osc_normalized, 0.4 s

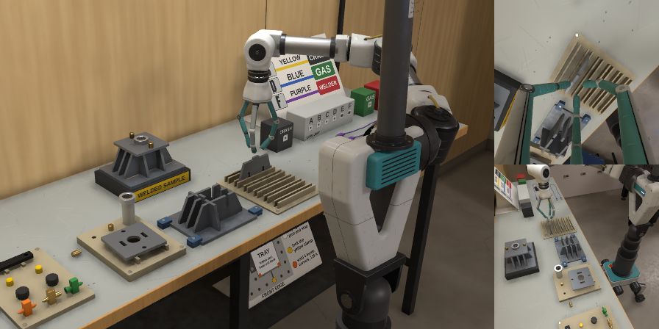R 591 -182 115, 0 0 -100, -99 -15 0, 30, tips 0 -22 199, 19 10 199, -19 10 199. Base. Camera -667 916 868, 69 -58 -44, -64 -77 2

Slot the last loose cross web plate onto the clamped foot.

[0.005, -0.007, -0.036, -0.012, 0.002, -0.013, 0.66, 0.000, 0.000, 0.000, 0.000, 0.000, 0.000, 0.000, 0.000, 0.000, 0.000, 0.000, 0.000]
